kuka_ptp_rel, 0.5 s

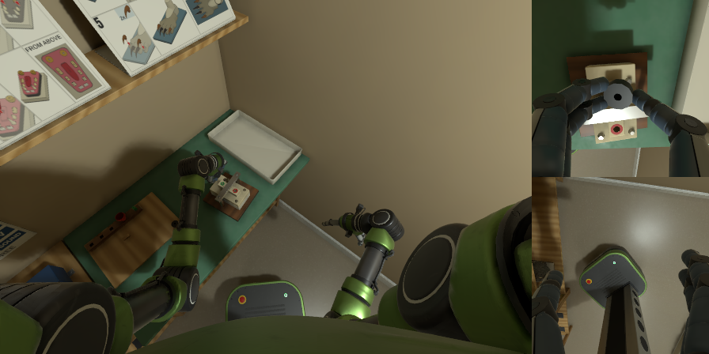R joints 40 -20 112 40 -93 83, 325 -331 107, 6 -4 -100, -54 -84 0, 126, tips 0 -75 146, 12 74 147, -12 74 147. L joints -4 6 94 24 -57 130, 604 156 167, 24 8 -97, 70 -70 12, 23, tips 0 20 145, 12 -21 147, -12 -20 146. Torso joints 821. Base. Camera 98 -6 970, 51 -5 -86, -9 -100 0

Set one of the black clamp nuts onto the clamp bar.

R: PTP_REL {A1 0.22, A2 -0.34, A3 0.38, A4 0.05, A5 -0.09, A6 -0.21}
L: PTP_REL {A1 -5.55, A2 11.76, A3 -18.60, A4 -4.13, A5 -2.61, A6 9.00}
L: GRIP(8.5)
